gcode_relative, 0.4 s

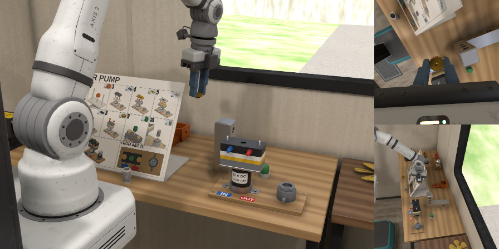R 549 -73 263, 0 10 -100, 95 -30 -3, 26. Base. Camera -508 -542 566, 85 40 -33, 43 -90 1

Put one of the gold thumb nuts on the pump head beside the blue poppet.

G91 G1 X-41.6 Y-54.6 Z-10.8 A1.2 B-9.0 C-25.8 S14.8
